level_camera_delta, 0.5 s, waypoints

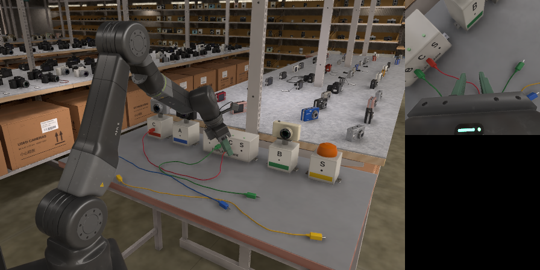R 93 464 1068, 40 91 13, 29 1 -96, 30. Base. Camera 570, 0 35 94, 100 0 0

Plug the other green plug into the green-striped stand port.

R538528384500566500500 B500500500
